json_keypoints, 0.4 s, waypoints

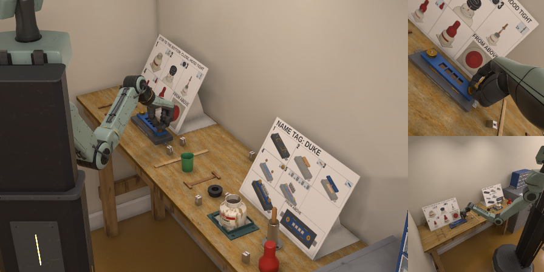R 683 -283 65, 0 0 -100, 67 -75 0, 0, tips 16 48 145, 33 74 151, 6 57 144, -14 52 68. Base. Camera -1559 -461 1366, 86 0 -52, 0 -100 0
{"arm": {"points": [683.1, -283.0, 184.7, 676.5, -275.9, 64.7, 689.9, -290.8, 64.7], "thumb": [15.7, 47.7, 145.1], "index": [32.7, 74.0, 151.2], "middle": [5.6, 57.3, 144.1], "ring": [-13.6, 52.0, 67.7]}, "base": [0.0, 0.0, 0.000]}

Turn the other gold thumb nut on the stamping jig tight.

{"arm": {"points": [687.2, -279.0, 179.0, 675.5, -274.5, 59.0, 699.1, -282.8, 59.0], "thumb": [16.5, 44.1, 144.8], "index": [31.8, 79.0, 151.1], "middle": [5.6, 62.0, 144.7], "ring": [-13.6, 51.4, 67.6]}, "base": [0.1, 0.0, 0.001]}
